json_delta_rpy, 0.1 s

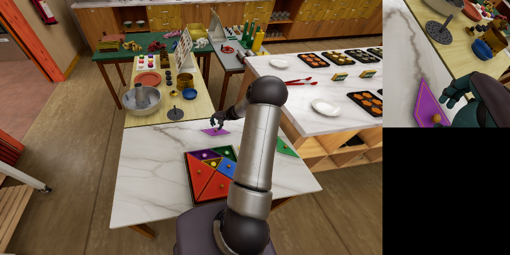R 627 -114 79, -1 0 -100, 86 50 -1, 31, tips 15 24 125, 24 69 126, 6 69 126, -10 40 66, -21 39 60. Base. Camera 20 141 826, 64 -10 -76, -16 -99 0

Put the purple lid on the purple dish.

{"arm": {"position": {"x": 1.8, "y": -1.6, "z": -2.0}}}
